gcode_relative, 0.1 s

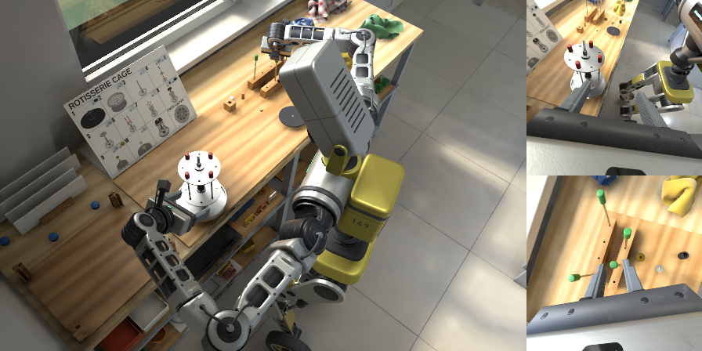R 445 -560 183, 13 -49 -86, -97 -25 0, 30. L 352 237 312, -10 -81 -57, -99 13 0, 80. Base. Camera -8 722 1276, 19 -55 -81, -91 -42 7

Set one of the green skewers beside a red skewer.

T1 G91 G1 X0.5 Y-1.7 Z-4.0
